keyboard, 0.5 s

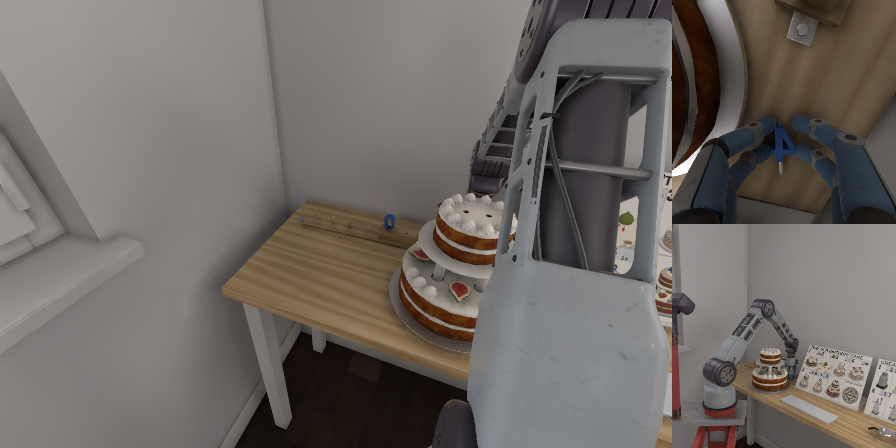R 342 493 605, 0 100 0, 4 0 100, 17, tips 18 -17 145, 18 16 145, -18 21 146, -18 -23 146. Base. Head -26 34. Camera 507, 0 57 82, 100 0 0

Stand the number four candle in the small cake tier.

> r26 x4
